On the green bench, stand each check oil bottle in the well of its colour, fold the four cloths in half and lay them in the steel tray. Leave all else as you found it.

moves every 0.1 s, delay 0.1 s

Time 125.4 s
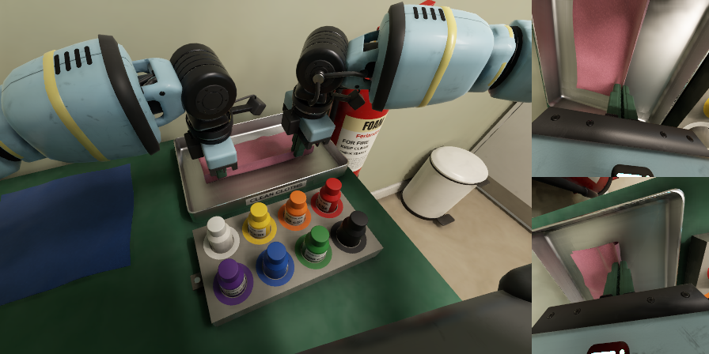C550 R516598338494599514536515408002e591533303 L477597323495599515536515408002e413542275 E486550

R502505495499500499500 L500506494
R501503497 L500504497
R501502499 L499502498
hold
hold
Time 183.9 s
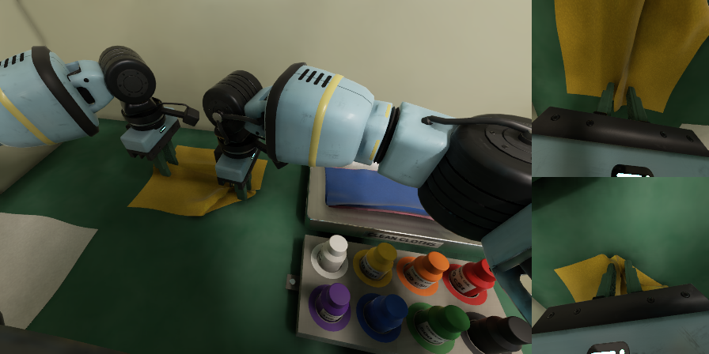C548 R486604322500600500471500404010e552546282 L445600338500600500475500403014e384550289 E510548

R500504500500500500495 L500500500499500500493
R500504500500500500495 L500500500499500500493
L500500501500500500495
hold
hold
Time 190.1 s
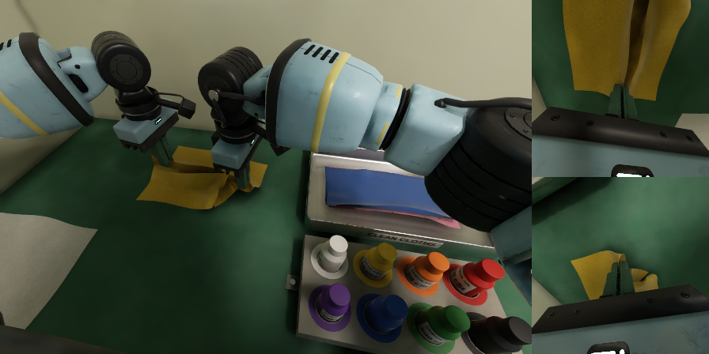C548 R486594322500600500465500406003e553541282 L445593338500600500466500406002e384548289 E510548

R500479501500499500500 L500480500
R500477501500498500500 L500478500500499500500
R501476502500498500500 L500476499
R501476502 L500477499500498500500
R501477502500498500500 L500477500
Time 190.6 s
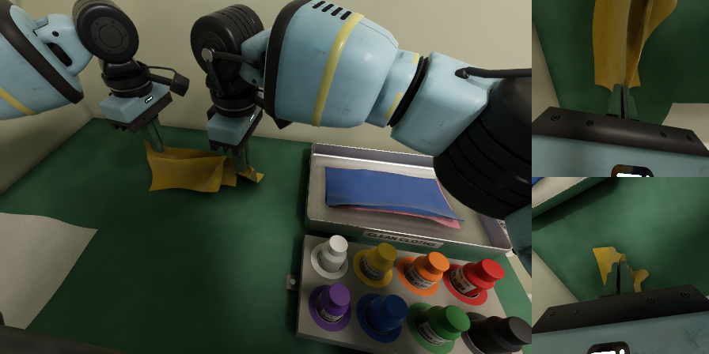C548 R486582323500600500467500405003e551535281 L444582337500600500468501405002e385543290 E510548

R501477502 L501476500500498500500e505487503
R502476503501498500500 L502476501e503486501
R504475504502498499500 L503476501502498500500
R506475505503498499500 L504476501504498499500
R506476505504498499500e502492498 L505475502504498499500e502485499
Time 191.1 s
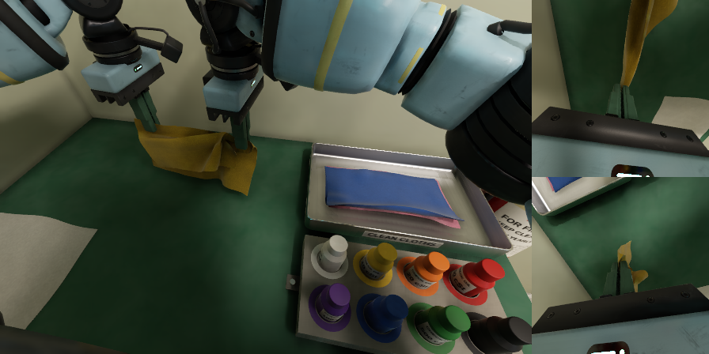C548 R488569325501600503471503404003e550527280 L446568338501600503471504404002e387537291 E510548

R507477505504498499500e503487497 L506477502504498499500e502483498
R506480504504498499500 L506480502504498499500e503484499
R505484504503498499500 L504485501503498499500
R503490502502499499500 L502489502502499499500
R502493502 L502493501
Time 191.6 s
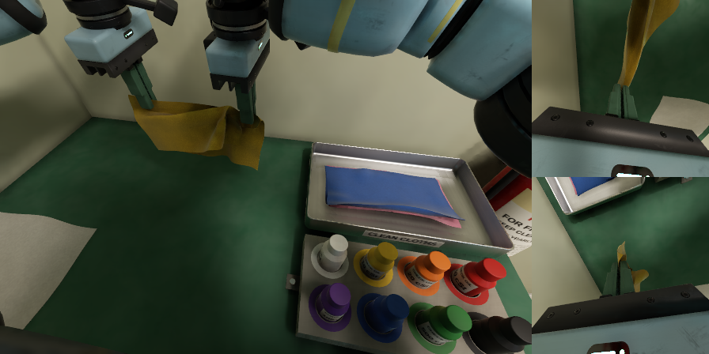C548 R491558327503600510474510404003e551521278 L448558339503600509474510404002e388530290 E510548

R501497501501500500500 L501496500501500500500
hold
R500499500
hold
hold
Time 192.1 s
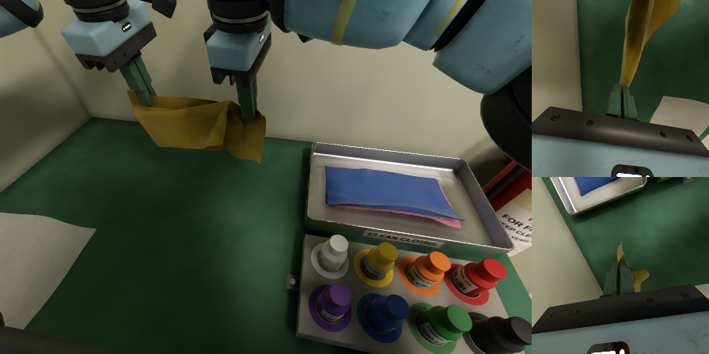C548 R491558327502599510474510404003e552521278 L448557338503599510474511404002e388529290 E510548

hold
hold
hold
hold
hold
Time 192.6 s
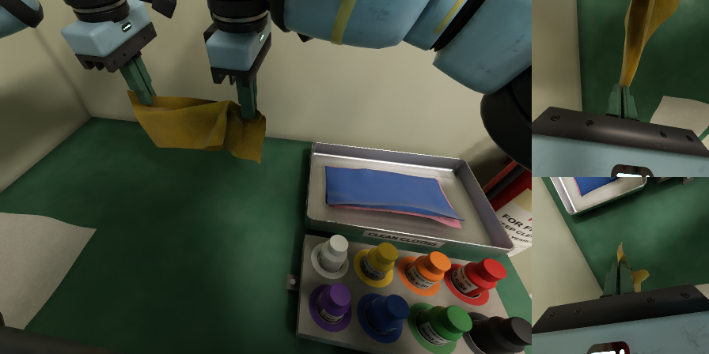C548 R491558327502599510474510404003e552521278 L448557338503599510474510404002e388529290 E510548

hold
hold
hold
hold
hold
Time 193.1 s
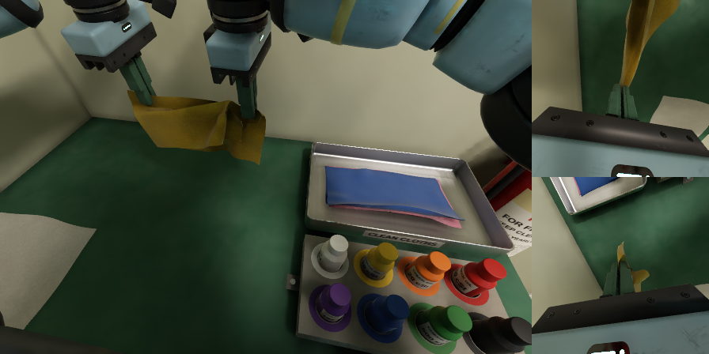C548 R491558327502599510474510404003e552521278 L448557338503599510474510404002e388529290 E510548

hold
R498502492498499500500 L498502492498499500500
R496504484496498501500 L496504482496498501500
R495505477495498501500 L495505474495498501500e489495491
R495505473494498501500 L494505470494498501500e486493488
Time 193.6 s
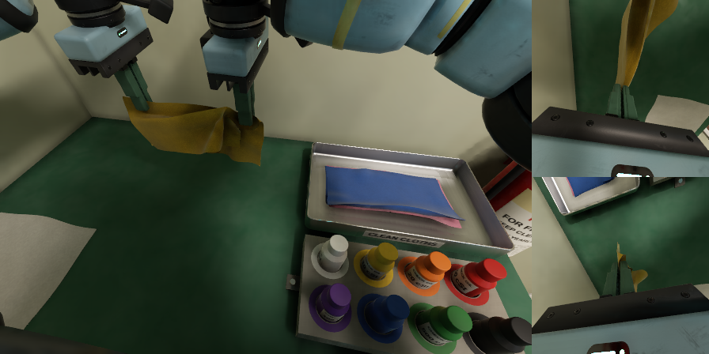C548 R490559321501600506476506403003e553522279 L447559332501600506476506403002e385529288 E510548

R494505471493498501500 L493505468493498501500e488497490
R493506472493498502500e507500500 L493507469493498502500
R494508474494498502500e508496499 L494509471493498502500
R495510477494498501500e505500500 L495511474493499501500
R496514483495499501500 L497514480495499501500
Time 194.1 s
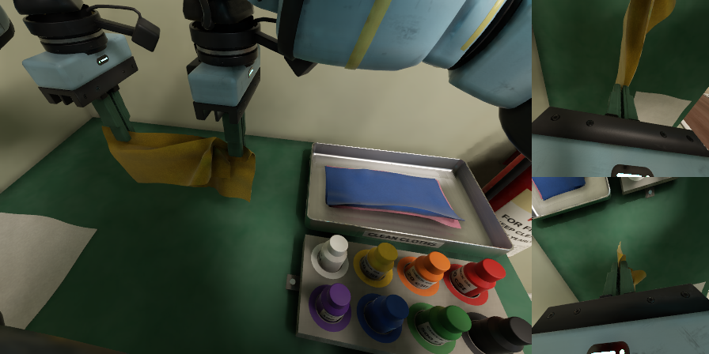C548 R486564307499600494480494402003e557523279 L443563316499600494479494402002e379530283 E510548

R498518490497499501500 L498517488497499500500
R500519496498499500500 L499518494497499500500
R500518499498499500500 L499519497
R500517503 L500517502499499500500
R501516507 L501516507
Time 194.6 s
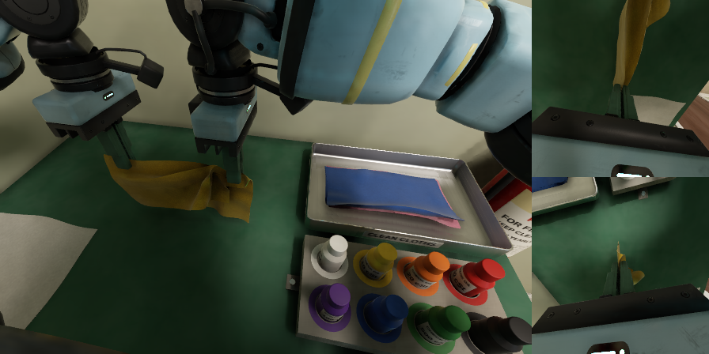C548 R486573304498599490481490402003e558528280 L443573313498599490481490402002e377534282 E510548

R502515510 L502514510
R502514511 L502514511
R502513512 L502513512
R502513512 L502513512
R502514511 L502514512
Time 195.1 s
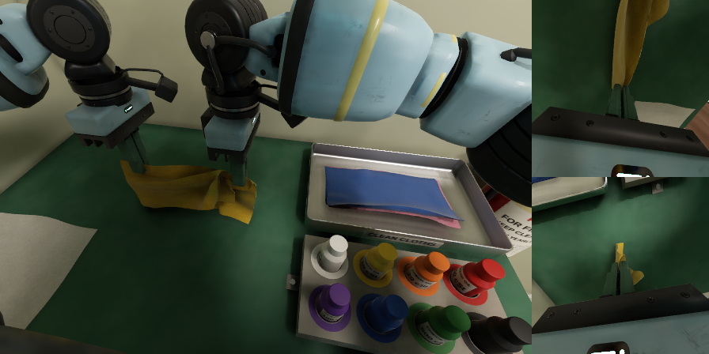C548 R487581310498599490481490402003e557533281 L444580319499599489482489402002e379537285 E510548

R503514511 L502514511
R502513511 L502513511
R502513512 L502513511
R502513511 L502513511
R502512511 L502512511501500501500e505500504
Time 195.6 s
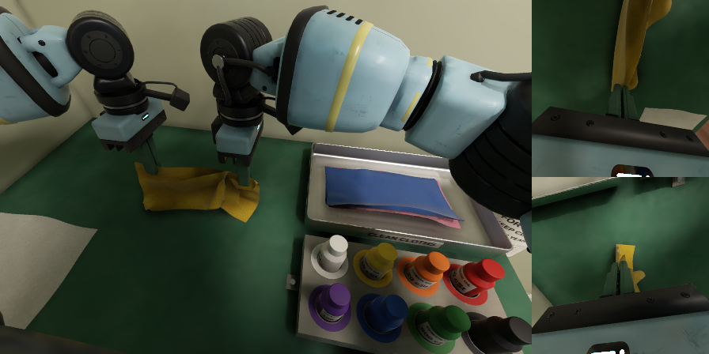C548 R488588316498599490481490402003e556537282 L445588325499599489482489402002e382541287 E510548

R502511511501500500500 L501511511
R502512510 L501511511501500500500
R502512510501500500500 L502512510
R502511511 L502511510501500500500
R502511511501500500500 L502511511502500500500
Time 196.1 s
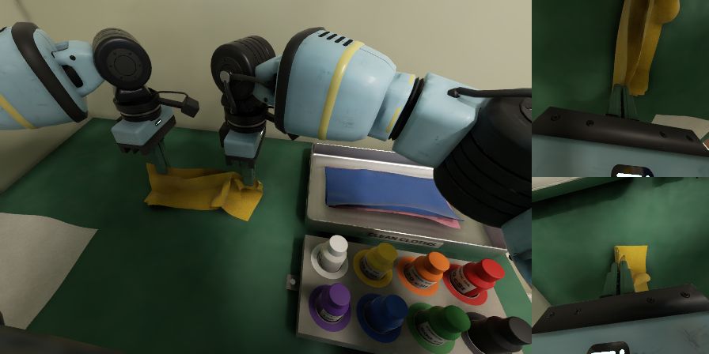C548 R489595323498600491481491402003e553540282 L446595331498600491482491402002e385542290 E510548

R502512510 L502511511
R502511510501500500500 L501511510
R502511510 L501511510501500500500
R502510509501500499500 L502510509
R502508507 L502508507
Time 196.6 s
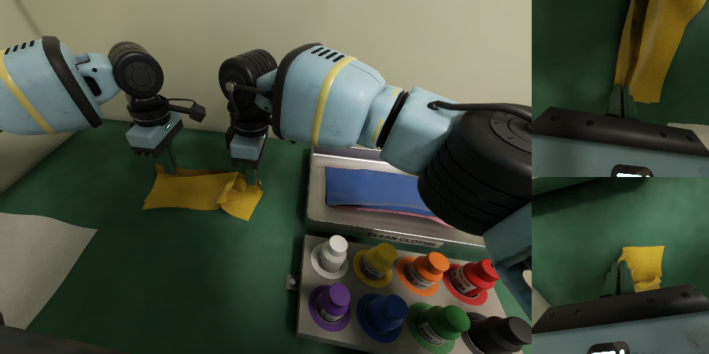C548 R490600328499600492481492402003e550544282 L447600336498600493482493402002e387545292 E510548

R501505505501500500500 L501505505
hold
L500501501
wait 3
R501502501500500500519
hold
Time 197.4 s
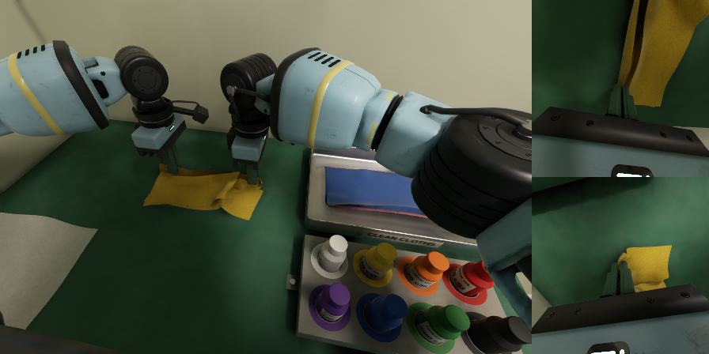C548 R490601329498600493482493402003e550544282 L447601337498600493482493402002e388545292 E510548

hold
R500500500
hold
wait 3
R500498500
R500495500
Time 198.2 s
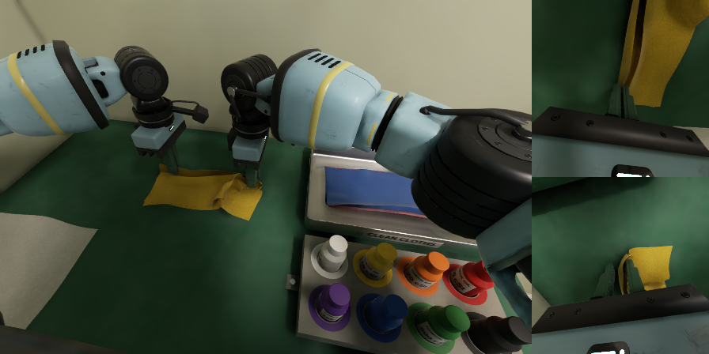C548 R491602329499600493482493402022e550544282 L447601337498600493482493402002e388545292 E510548

R500492500
R500490500
R500488500
R500487500500500500503
R500487499
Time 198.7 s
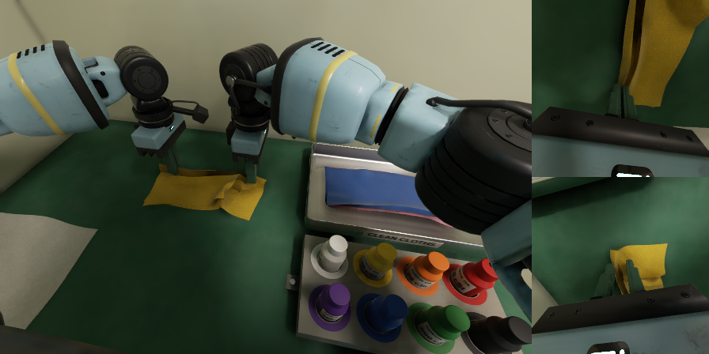C548 R491596329499600493482493402025e550541282 L447601337498600493482493402002e388545292 E510548

R500487497
R499486493501500500500
R499485490503500499500
R499486488503500499500
R500488487503500499503
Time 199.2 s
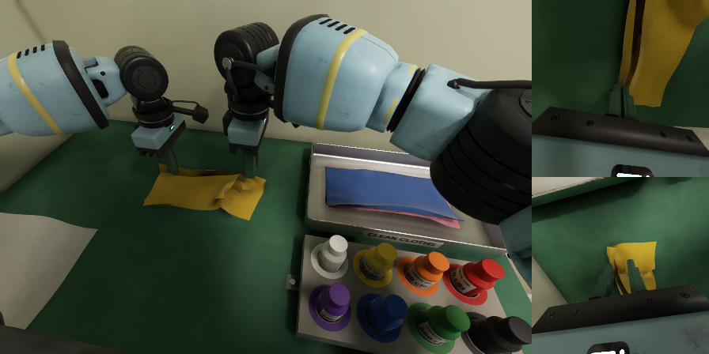C548 R490588325499600497481497402025e554536282 L447601337498600493482493402002e388545292 E510548

R500492489502500500500
R499494492502500500500
R499497496
R500498498
R500499499500500500500
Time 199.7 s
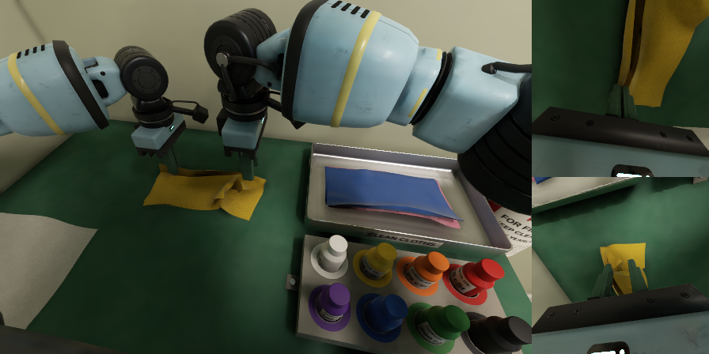C548 R490585321500600500481500402028e557534282 L447601337498600493482493402002e388545292 E510548

hold
hold
R499501500500500500494
R497507499
R494513499500500500484
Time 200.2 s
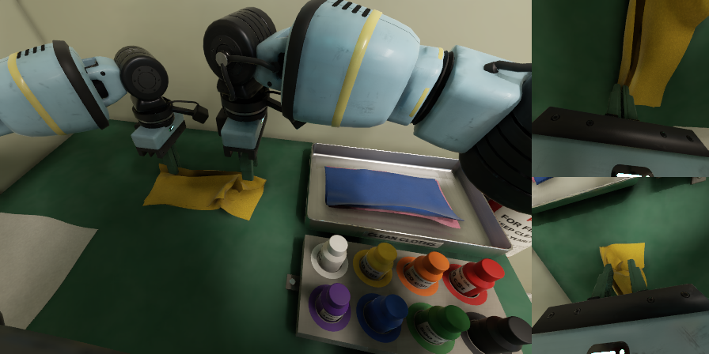C548 R490586321500600500481500402022e557535282 L447601337498600493482493402002e388545292 E510548

R492518499
R491521498500500500489
R490522498
R490521498
R493518499
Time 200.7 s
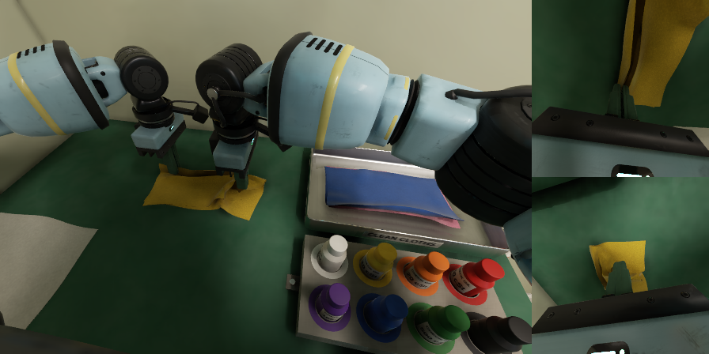C548 R484598319500600500482500402000e553540282 L447601337498600493482493402002e388545292 E510548

R497515500
R499511500
R500509500
R500508500
R500506500
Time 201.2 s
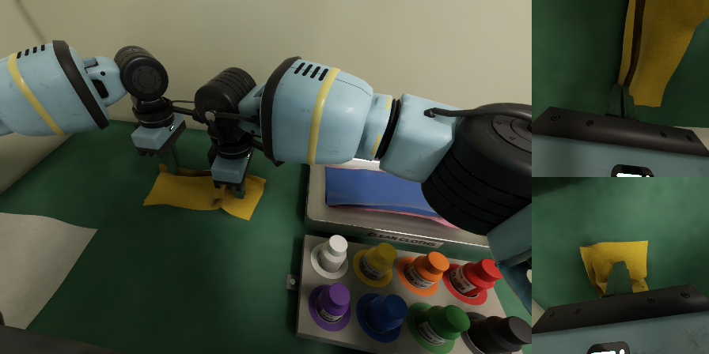C548 R484603319499600500481500402000e552544282 L447601337498600493482493402002e388545292 E510548

R500505500
R500504500
hold
hold
R501502498
R502502495
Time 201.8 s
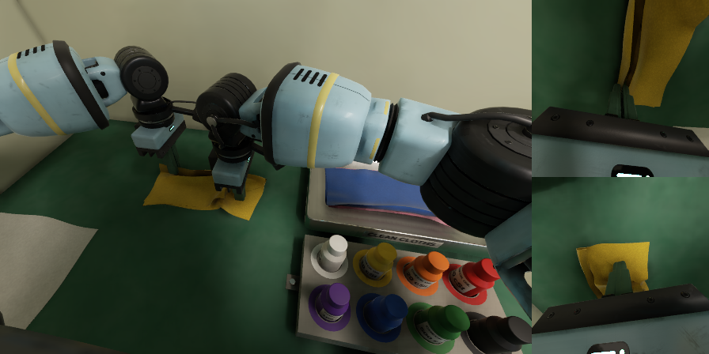C548 R484604319499600500481500402000e553544282 L447601337498600493482493402002e388545292 E510548

R503502492
R503502491
R503502490499500499500
R504502490
R504502490
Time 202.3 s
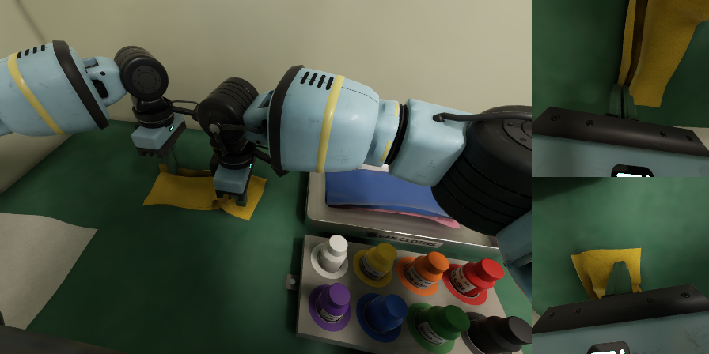C548 R485604315500600500481500402000e556544282 L447601337498600493482493402002e388545292 E510548

R504502490
R503502490
R504503490
R504503490e506497500
R504503490
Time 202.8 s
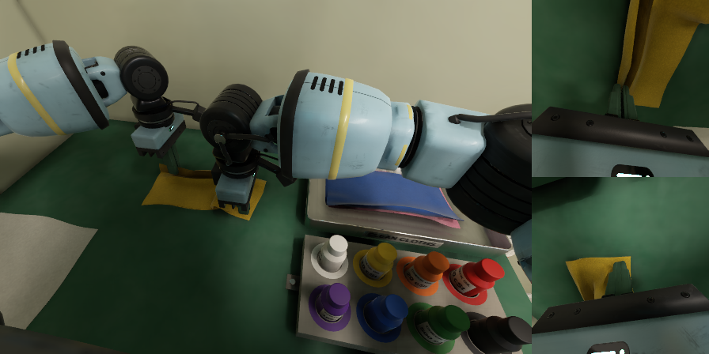C548 R487604309500600501481501402000e560543282 L447601337498600493482493402002e388545292 E510548

R503503491
R502503493
R502503495
hold
hold
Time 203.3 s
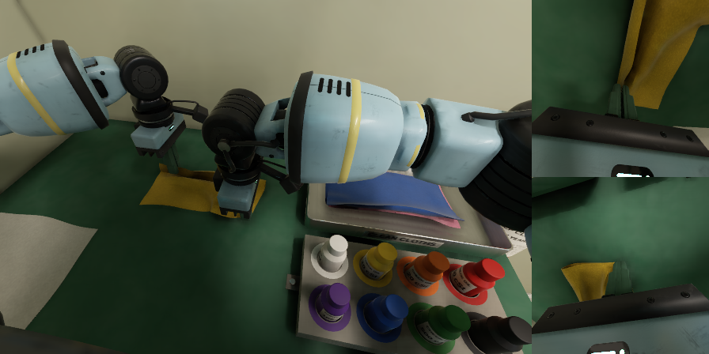C548 R488604307500600500481500402000e562542282 L447601337498600493482493402002e388545292 E510548

hold
R501500499
R501497498
R500493499
R499488500
R500486502
R501485503500500500510
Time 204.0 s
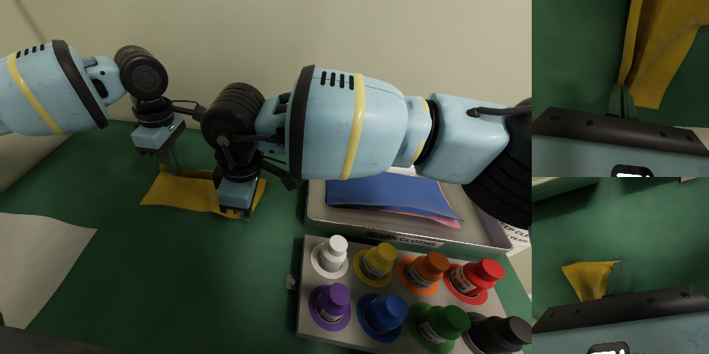C548 R488600307500600500481500402000e562540282 L447601337498600493482493402002e388545292 E510548

R501485509
R501485516500500500521
R502488522
R503490525500500500509
R503491524
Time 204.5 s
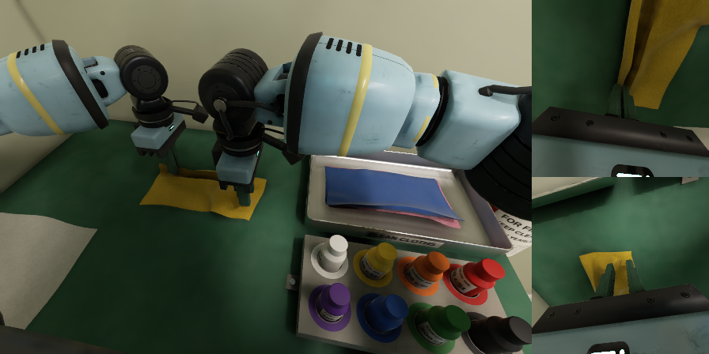C548 R489593315500600500481500402028e559537282 L447601337498600493482493402002e388545292 E510548

R502492521500500500505
R502494517
R501496513
R500497508
R500498504
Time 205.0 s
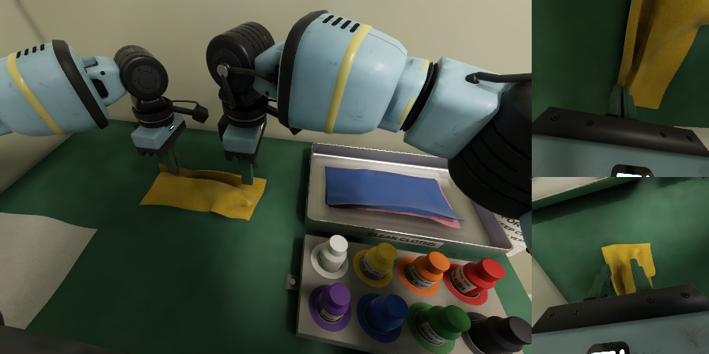C548 R490589324500600499481499402035e555536282 L447601337498600493482493402002e388545292 E510548

R500499502
hold
hold
hold
R501506503
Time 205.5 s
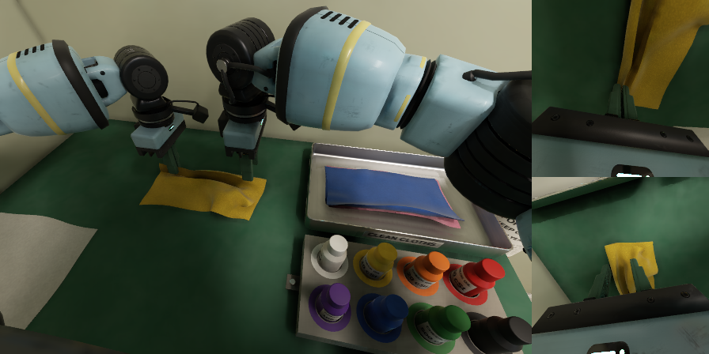C548 R490589325500600500481500402035e554536282 L447601337498600493482493402002e388545292 E510548

R501512505
R500517507
R500519508
R501519508
R501517507
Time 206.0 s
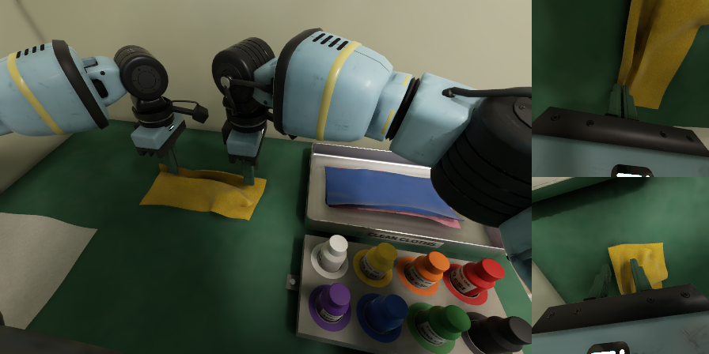C548 R490598329500600500481500402035e552541282 L447601337498600493482493402002e388545292 E510548

R500514504
R500511501
R500509500
R500507500
R500506501
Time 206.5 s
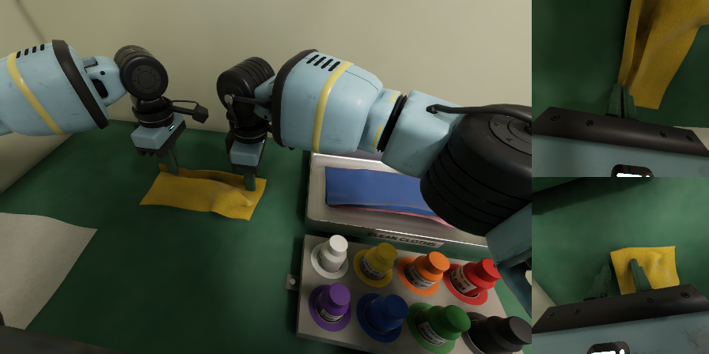C548 R490603329500600500481500402035e552544282 L447601337498600493482493402002e388545292 E510548

R500505501
R500504500
R500503500
R500504500
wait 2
R500503501500500500494
R500503502500500500489
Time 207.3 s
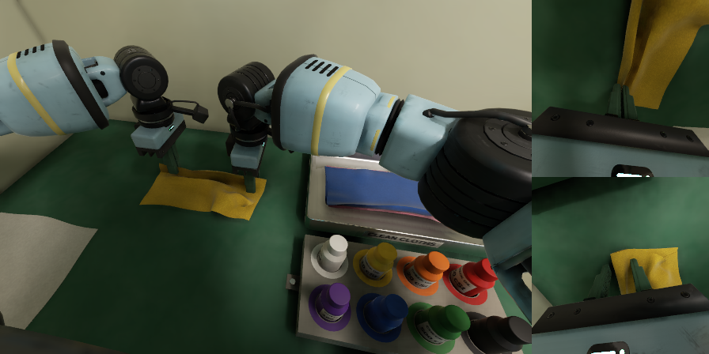C548 R490604329500600499481499402034e552545282 L447601337498600493482493402002e388545292 E510548

hold
R501503503501500500493
hold
R501503503501500500495
R501503503
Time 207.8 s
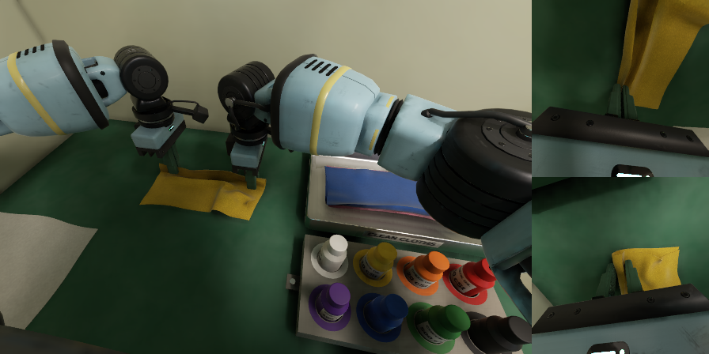C548 R490604330500600500481500402014e551545282 L447601337498600493482493402002e388545292 E510548

R501504504500500500495
hold
R501503503501500500494
R501503503501500500494
R501504503501500500495
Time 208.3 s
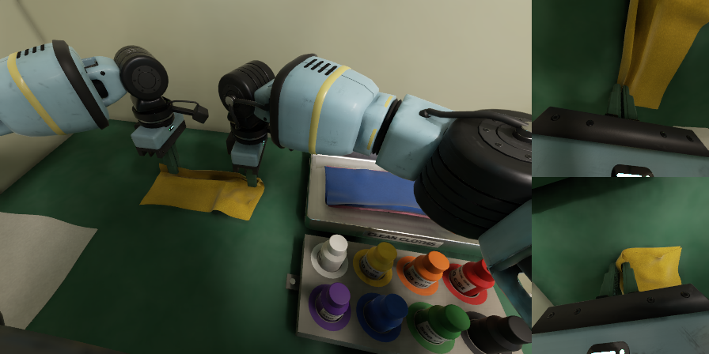C548 R490604331500600500482500402010e551545282 L447601337498600493482493402002e388545292 E510548

R501504502500500500495
R501504502500500500495
hold
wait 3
R501503502 L500501501501500499500
R501501502501500499500
